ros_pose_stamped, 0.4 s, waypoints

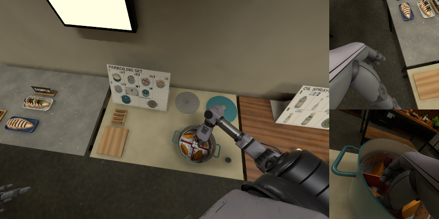R 196 -330 76, -21 2 -98, -29 95 8, 31, tips 15 24 124, 22 70 125, 5 69 125, -12 42 61, -27 39 56. L 426 385 446, 3 -51 -86, -47 -77 44, 96, tips 15 12 123, 26 -105 124, 5 -106 125, -16 -106 122, -40 -102 103. Base. Head -35 66. Camera 209 -34 933, 33 -23 -91, -57 -82 0
right_pose: {position: {x: 0.1964, y: -0.3305, z: 0.0763}, orientation: {x: 0.150, y: -0.983, z: -0.026, w: 0.101}}
right_gripper: {position: 0.0307}
right_thumb: {thumb_x: 0.0148, thumb_y: 0.0238, thumb_z: 0.1243}
right_index: {index_x: 0.0225, index_y: 0.0695, index_z: 0.1254}
right_middle: {middle_x: 0.0050, middle_y: 0.0695, middle_z: 0.1253}
right_ring: {ring_x: -0.0115, ring_y: 0.0416, ring_z: 0.0613}
right_little: {little_x: -0.0274, little_y: 0.0391, little_z: 0.0556}
left_pose: {position: {x: 0.4260, y: 0.3847, z: 0.4456}, orientation: {x: 0.936, y: -0.228, z: 0.079, w: 0.254}}
left_gripper: {position: 0.0960}
left_thumb: {thumb_x: 0.0150, thumb_y: 0.0120, thumb_z: 0.1231}
left_index: {index_x: 0.0259, index_y: -0.1055, index_z: 0.1244}
left_middle: {middle_x: 0.0050, middle_y: -0.1062, middle_z: 0.1253}
left_ring: {ring_x: -0.0161, ring_y: -0.1064, ring_z: 0.1217}
left_little: {little_x: -0.0397, little_y: -0.1020, little_z: 0.1032}
base: {forward: 0.0000, left: 0.0000, turn_left: 0.000}
head: {pan: -0.612, tilt: 1.152}

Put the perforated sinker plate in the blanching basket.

right_pose: {position: {x: 0.2024, y: -0.3339, z: 0.1443}, orientation: {x: 0.133, y: -0.987, z: -0.022, w: 0.092}}
right_gripper: {position: 0.0306}
right_thumb: {thumb_x: 0.0148, thumb_y: 0.0243, thumb_z: 0.1244}
right_index: {index_x: 0.0224, index_y: 0.0697, index_z: 0.1254}
right_middle: {middle_x: 0.0050, middle_y: 0.0696, middle_z: 0.1252}
right_ring: {ring_x: -0.0115, ring_y: 0.0406, ring_z: 0.0659}
right_little: {little_x: -0.0275, little_y: 0.0382, little_z: 0.0586}
left_pose: {position: {x: 0.4261, y: 0.3847, z: 0.4457}, orientation: {x: 0.936, y: -0.228, z: 0.079, w: 0.254}}
left_thumb: {thumb_x: 0.0150, thumb_y: 0.0119, thumb_z: 0.1231}
left_index: {index_x: 0.0259, index_y: -0.1054, index_z: 0.1244}
base: {forward: 0.0000, left: 0.0002, turn_left: 0.000}
